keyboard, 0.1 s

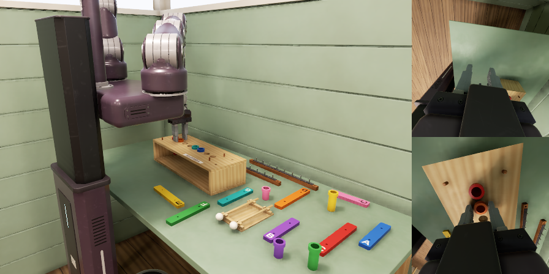R -115 417 1328, 0 100 1, 80 0 59, 37. L -464 282 1429, 0 100 0, 80 0 59, 37. Base. Camera 1298, 0 30 95, 100 0 0

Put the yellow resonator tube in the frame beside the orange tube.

R> d6 r6 s4
